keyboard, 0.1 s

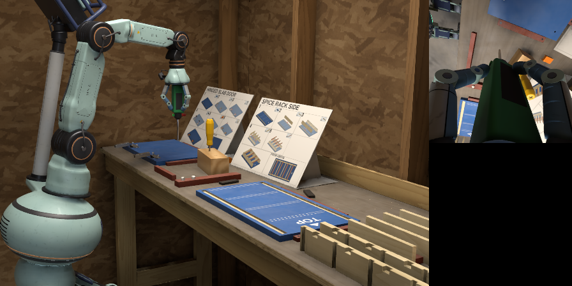R -140 307 2276, 2 100 0, 96 -1 29, 40, tips 0 -26 144, 26 13 146, -25 14 146. Base. Camera 548, 0 19 98, 100 0 0

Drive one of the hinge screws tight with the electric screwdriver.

> a16 f3 w16 x15
